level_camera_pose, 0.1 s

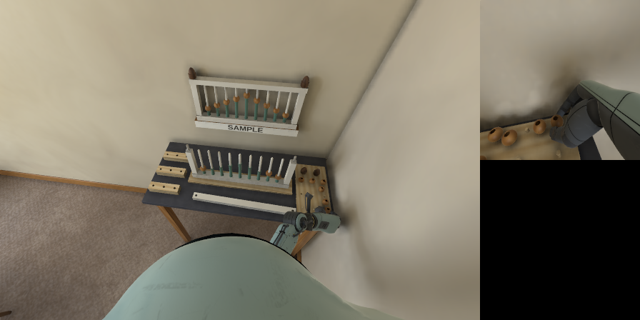R 398 862 365, 35 68 64, 88 0 -48, 13, tips 20 34 149, 21 79 150, 8 53 89, -13 48 79. Base. Head -9 53. Camera 1687, 0 79 61, 100 0 0
R600716341535568564588500452013t500500500i500500500m500500500r500500500 B500500500 E500500

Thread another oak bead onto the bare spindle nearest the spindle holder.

R600713341535568564588500452000t500504499i500496499m500500496r500500496
